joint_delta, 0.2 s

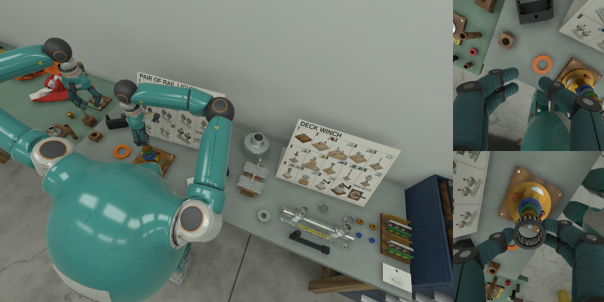R joints 120 18 -71 98 -74 90 76, 291 132 211, 1 0 -100, -87 -50 0, 35, tips 0 -26 145, 12 26 147, -12 26 147. L joints 94 112 -60 125 -63 97 -26, 312 377 263, 1 0 -100, 43 -90 0, 26, tips 0 22 145, 12 -21 147, -12 -21 147. Torso joints 467. Base. Camera -119 -320 954, 54 14 -83, 37 -93 9

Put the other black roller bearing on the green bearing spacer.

R496497494503496497502485t500507498i500494499m500494498 L500500500500500500500499t500500500i500500500m500500500 B500500500
